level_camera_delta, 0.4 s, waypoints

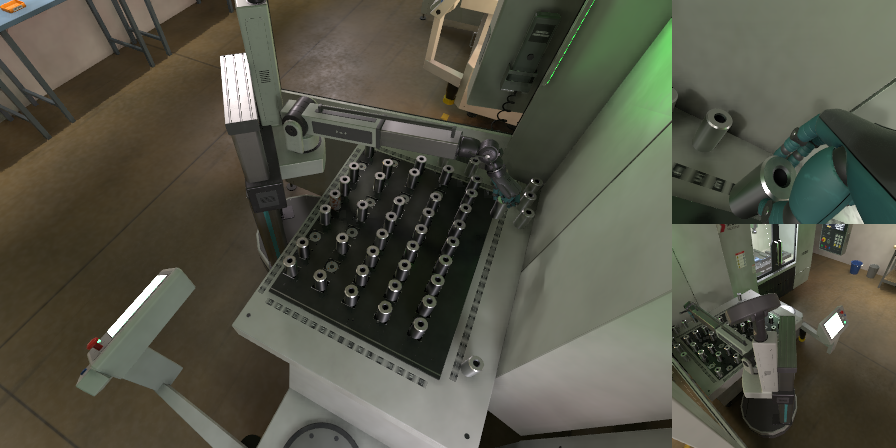R 646 1042 814, 9 99 -7, 74 -11 -66, 41, tips 15 16 122, 24 72 123, 6 71 123, -8 28 64, -17 31 56. Base. Camera 1216, 0 83 56, 100 0 0

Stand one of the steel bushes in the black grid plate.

R377497557501553501485t503536488i498482496m500484494r500500499l500500501 B500500500
